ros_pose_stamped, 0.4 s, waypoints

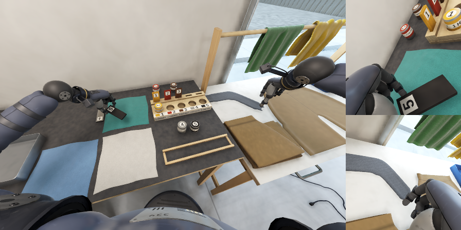R 560 -369 1033, 0 1 -100, 94 -35 0, 38, tips 15 10 124, 15 83 126, 6 44 74, -10 40 66, -22 39 60. L 511 366 957, 8 1 -100, -92 38 -7, 23, tips 15 -18 124, 15 -69 125, 6 -45 64, -10 -42 58, -22 -41 52. Base. Head 5 50. Camera 127 7 1391, 64 6 -77, 9 -100 0
right_pose: {position: {x: 0.5600, y: -0.3694, z: 1.0330}, orientation: {x: -0.820, y: -0.572, z: -0.003, w: 0.003}}
right_gripper: {position: 0.0383}
right_thumb: {thumb_x: 0.0154, thumb_y: 0.0102, thumb_z: 0.1244}
right_index: {index_x: 0.0148, index_y: 0.0834, index_z: 0.1256}
right_middle: {middle_x: 0.0064, middle_y: 0.0436, middle_z: 0.0742}
right_ring: {ring_x: -0.0100, ring_y: 0.0399, ring_z: 0.0661}
right_little: {little_x: -0.0216, little_y: 0.0390, little_z: 0.0595}
left_pose: {position: {x: 0.5114, y: 0.3657, z: 0.9572}, orientation: {x: -0.555, y: 0.831, z: -0.019, w: 0.038}}
left_gripper: {position: 0.0232}
left_thumb: {thumb_x: 0.0148, thumb_y: -0.0185, thumb_z: 0.1244}
left_index: {index_x: 0.0148, index_y: -0.0688, index_z: 0.1255}
left_middle: {middle_x: 0.0065, middle_y: -0.0445, middle_z: 0.0641}
left_ring: {ring_x: -0.0105, ring_y: -0.0418, ring_z: 0.0575}
left_little: {little_x: -0.0215, little_y: -0.0415, little_z: 0.0519}
base: {forward: 0.0000, left: 0.0000, turn_left: 0.000}
head: {pan: 0.086, tilt: 0.871}

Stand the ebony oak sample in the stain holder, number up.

right_pose: {position: {x: 0.5600, y: -0.3697, z: 1.0329}, orientation: {x: -0.820, y: -0.572, z: -0.003, w: 0.003}}
right_gripper: {position: 0.0382}
right_thumb: {thumb_x: 0.0154, thumb_y: 0.0104, thumb_z: 0.1244}
right_middle: {middle_x: 0.0064, middle_y: 0.0436, middle_z: 0.0743}
right_ring: {ring_x: -0.0100, ring_y: 0.0398, ring_z: 0.0662}
right_little: {little_x: -0.0216, little_y: 0.0391, little_z: 0.0596}
left_pose: {position: {x: 0.5221, y: 0.3412, z: 0.9942}, orientation: {x: -0.440, y: 0.866, z: 0.028, w: 0.236}}
left_gripper: {position: 0.0082}
left_thumb: {thumb_x: 0.0156, thumb_y: -0.0288, thumb_z: 0.1229}
left_index: {index_x: 0.0159, index_y: -0.0591, index_z: 0.1232}
left_middle: {middle_x: 0.0065, middle_y: -0.0446, middle_z: 0.0640}
left_ring: {ring_x: -0.0098, ring_y: -0.0412, ring_z: 0.0580}
left_little: {little_x: -0.0211, little_y: -0.0415, little_z: 0.0517}
head: {pan: 0.088, tilt: 0.872}
